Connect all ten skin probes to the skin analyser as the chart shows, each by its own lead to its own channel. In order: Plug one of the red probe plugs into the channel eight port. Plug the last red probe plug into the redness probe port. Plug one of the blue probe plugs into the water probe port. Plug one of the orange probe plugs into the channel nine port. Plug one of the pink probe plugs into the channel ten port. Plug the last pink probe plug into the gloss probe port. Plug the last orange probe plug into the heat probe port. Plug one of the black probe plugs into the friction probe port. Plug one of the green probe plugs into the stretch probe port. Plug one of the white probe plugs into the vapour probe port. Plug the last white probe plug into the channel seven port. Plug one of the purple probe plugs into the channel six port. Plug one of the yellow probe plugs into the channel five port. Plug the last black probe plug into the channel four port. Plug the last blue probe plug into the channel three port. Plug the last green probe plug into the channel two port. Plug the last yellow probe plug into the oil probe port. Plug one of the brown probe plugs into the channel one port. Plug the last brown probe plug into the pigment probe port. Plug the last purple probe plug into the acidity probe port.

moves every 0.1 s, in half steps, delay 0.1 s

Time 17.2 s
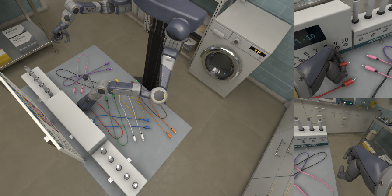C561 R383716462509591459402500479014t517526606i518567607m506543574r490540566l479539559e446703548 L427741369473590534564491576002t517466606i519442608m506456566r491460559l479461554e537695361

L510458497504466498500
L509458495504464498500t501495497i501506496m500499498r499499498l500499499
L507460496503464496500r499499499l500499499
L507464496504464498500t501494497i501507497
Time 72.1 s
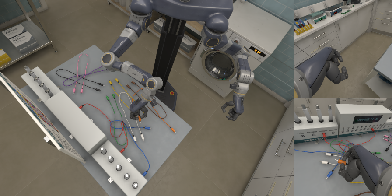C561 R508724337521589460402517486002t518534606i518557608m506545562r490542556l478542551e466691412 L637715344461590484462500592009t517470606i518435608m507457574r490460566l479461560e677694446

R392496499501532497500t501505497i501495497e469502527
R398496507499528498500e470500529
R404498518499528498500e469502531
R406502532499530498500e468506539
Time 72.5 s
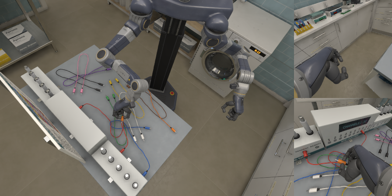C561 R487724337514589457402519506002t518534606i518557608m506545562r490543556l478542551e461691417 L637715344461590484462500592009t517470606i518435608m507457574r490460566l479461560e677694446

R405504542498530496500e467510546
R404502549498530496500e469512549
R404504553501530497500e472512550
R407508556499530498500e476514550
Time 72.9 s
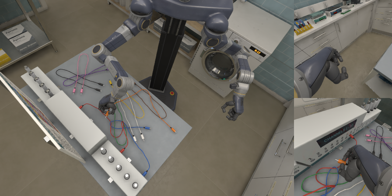C561 R466725345507588454406521528002t518534606i518557608m506545562r490543556l478542551e453693427 L637715344461590484462500592009t517470606i518435608m507457574r490460566l479461560e677694446

R411512559499530498500e478516554
R413516562499530498500e482516554
R414518564498530496500e485516555
R417518562498530496500e489514553
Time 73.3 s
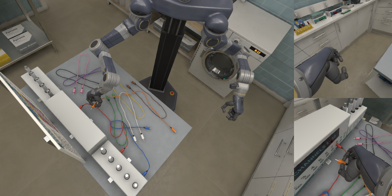C561 R446727357498588453415523548002t518534606i518557608m506545562r490543556l478542551e448696439 L637715344461590484462500592009t517470606i518435608m507457574r490460566l479461560e677694446

R422520558499528498500e492512547
R439524540500522500500e497510530
R459530521500514500500e501508515
R480526505500508500500
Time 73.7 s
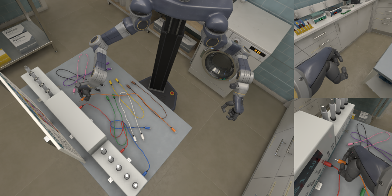C561 R428733369489588453428526564002t518534606i518557608m506545562r490543556l478542551e447700450 L637715344461591484462500592009t517470606i518435608m507457574r490460566l479461560e678694446

R493516499
R501506497
hold
hold
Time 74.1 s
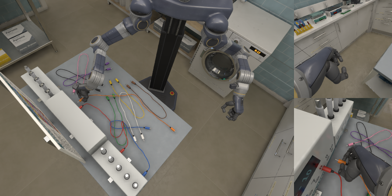C561 R426736369488588454429526566002t518534606i518557608m506545562r490543556l478542551e447701450 L637715344461591484462500592009t517470606i518435608m507457574r490460566l479461560e677694446

hold
R493498490501496497500
R487498480503492496500
R487498480503494496500
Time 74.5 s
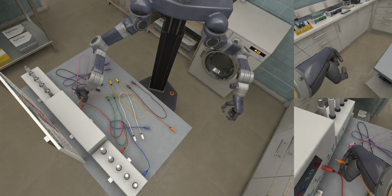C561 R425736366491588454428526564002t518534606i518557608m506545562r490543556l478542551e447699448 L637715344461590484462500592009t517470606i518435608m507457574r490460566l479461560e677694446

R488498486
R490498489
R489498492
R490498494498502501500
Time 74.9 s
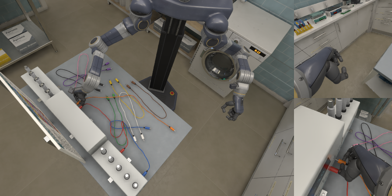C561 R423736363492589455428526564002t518534606i518557608m506545562r490543556l478542551e447698445 L637715344461591484462500592009t517470606i518435608m507457574r490460566l479461560e677694446

R493498495498504501500
Ri501494497
Rt501507497i501493497
Rt501508496i501492496
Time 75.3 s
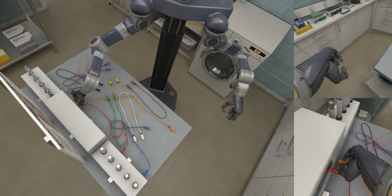C561 R422736363491588454429526565002t518534606i518558608m506545562r490543556l478542551e447698444 L637715344461590484462500592009t517470606i518435608m507457574r490460566l479461560e677694446

R497500499t502509496i502490495
Rt502512494i502487493
R496500496500504500500t503519489i504482488m500500501l500500501
R494498492500510500500t503520488i502480486
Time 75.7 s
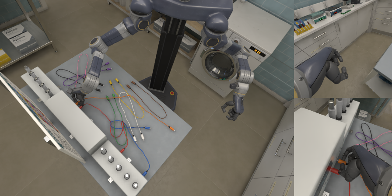C561 R422736363491589455429526566002t518535606i524558609m506545562r490543556l478542551e447698444 L637715344461590484462500592009t517470606i518435608m507457574r490460566l479461560e677694446

R495496489500512500500i498479484
R494498492500514500500t506521488i503478484l501500500
R492498493498512501500i505479485m500500499
R489498492498510501500
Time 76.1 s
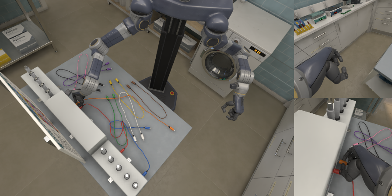C561 R421736361486589456436526572001t516535606i518558609m506545563r490543556l478542551e448697440 L637715344461590484462500592009t517470606i518435608m507457574r490460566l479461560e678694446

R487498491500510500500
R486498489500508500500
R485498488498506501500
R483498488t505520488i505479485
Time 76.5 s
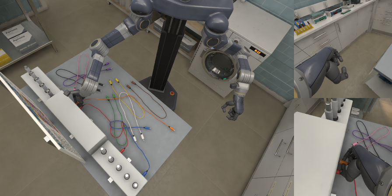C561 R421736361485589457440526576001t515536606i518558609m506545562r490543556l478542551e449696438 L637715344460590484462500592009t517470606i518435608m507457574r490460566l479461560e678694446

R486498489498502501500
hold
R491500496498494501500
R499500503500488500500e491496513
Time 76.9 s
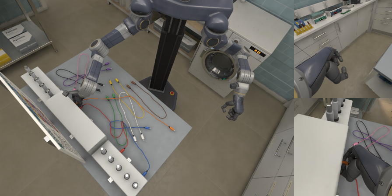C561 R420736359484589457441526576000t514536606i518558609m506545562r490543556l478542551e449695437 L637715344461590484462500592009t517470606i518435608m507457574r490460566l479461560e678694446

R504500507500484500500
R505500511500482500500
R507500510500486500500t504517490i504482488r500501499l500500499
Rt503513493i503486492m500501499
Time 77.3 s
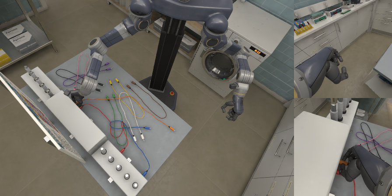C561 R420736360489588455432526568001t517535606i518557609m506545562r490543556l478542551e447696441 L636715344461591484462500592009t517470606i518435608m507457574r490460566l479461560e677694446

R505500506t502515491i503485490m500501500
Rt502517490i504483489
Rt501514492i503486491
Rt500505498i500495498
Rt500499500i500501500
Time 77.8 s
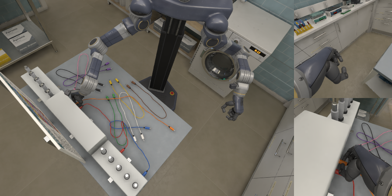C561 R420736360489588455431526567002t517535606i518557609m506546562r490544555l478542550e447696442 L637715344461591484462500592009t517470606i518435608m507457574r490460566l479461560e677694446

Rt500498500i500502500
Rt500496501i500503500
Rt500495501i500504500
Rt500494500i499507499m500499505r500500503l501498502
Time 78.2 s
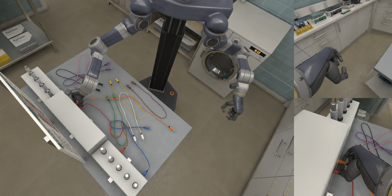C561 R421736361490589455431526567006t518532607i518560609m506546562r490544555l478542550e447696442 L637715344461590484462500592009t517470606i518435608m507457574r490460566l479461560e677694446

Ri499505499m500499506r500499504l501498505
Ri499502499m500498508r500497507l500499504
Rt499498500m500499507r500498504l500499506
Ri500499500r500497504
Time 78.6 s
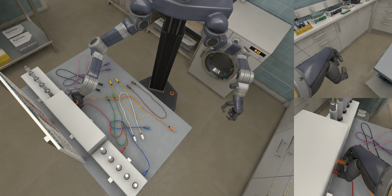C561 R421736361489589455431526568012t518528606i517565608m506544570r490541561l478540555e447696442 L637715344461591484462500592009t517470606i518435608m507457574r490460566l479461560e678694446

Rm500500503r500499503l501499504
Rr500499503
R501498502
R499494503
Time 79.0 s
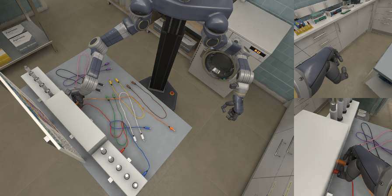C561 R421736361490588455431526568012t517527606i517565608m506543574r490540565l479539559e447696442 L637715344461591484462500592009t517470606i518435608m507457574r490460566l479461560e677694446

R499484507t499500501
R498472514501498502500t500502501r500501501
R497466526502490504500
R496468536503484505500t501502500
